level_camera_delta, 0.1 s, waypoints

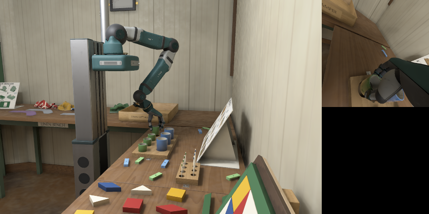R -31 387 1467, 0 100 0, 86 0 51, 38, tips 15 18 124, 22 71 125, 3 70 125. Base. Camera 456, 0 17 99, 100 0 0

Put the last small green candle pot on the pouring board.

R499512499500499500486t502528493i499484495m501490496 B501500500
